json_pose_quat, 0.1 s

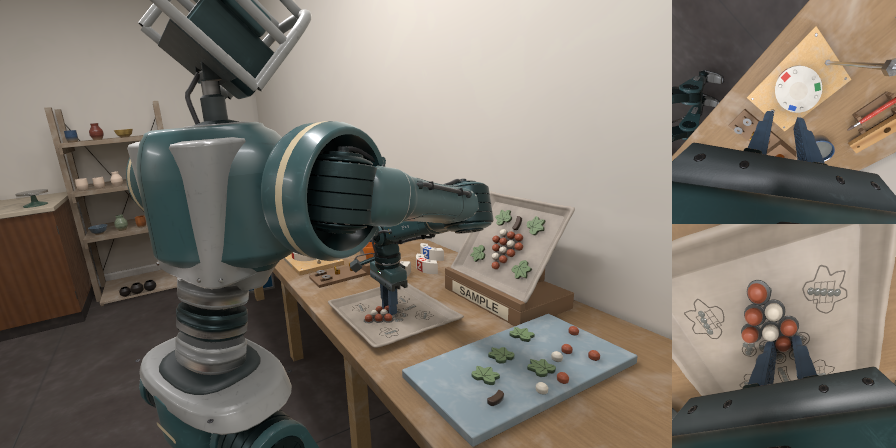R 453 -11 18, 0 1 -100, 41 91 1, 24. L 590 460 222, 1 -1 -100, 99 17 1, 30. Base. Camera -327 -569 528, 70 66 -27, 66 -75 -8
{"right": {"position": [0.453, -0.011, 0.018], "rotation": [0.000, 0.208, 0.978, 0.003], "gripper": 0.024}, "left": {"position": [0.590, 0.460, 0.222], "rotation": [0.005, 0.644, 0.765, 0.000], "gripper": 0.030}, "base": [0.000, 0.000, 0.000]}

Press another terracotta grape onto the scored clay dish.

{"right": {"position": [0.453, -0.011, 0.026], "rotation": [0.001, 0.208, 0.978, 0.004], "gripper": 0.034}, "left": {"position": [0.591, 0.460, 0.222]}}
